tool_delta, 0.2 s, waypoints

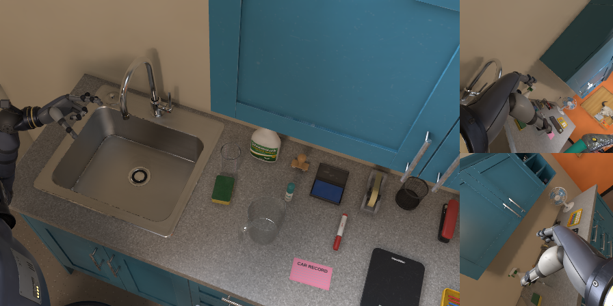R 10 1051 259, 12 3 99, 99 -2 -12, 96, tips 15 -12 123, 21 106 124, 4 106 125, -13 107 122, -28 104 102. L -381 1091 804, 88 6 -47, -47 20 -86, 96, tips 15 12 123, 24 -105 124, 6 -106 125, -10 -39 71, -22 -39 63. Camera 2413, 2 84 54, 100 -2 0

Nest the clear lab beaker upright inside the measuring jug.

R500500500 L499499501500499500500t500495501i500506500m500505500r500499495l501500496
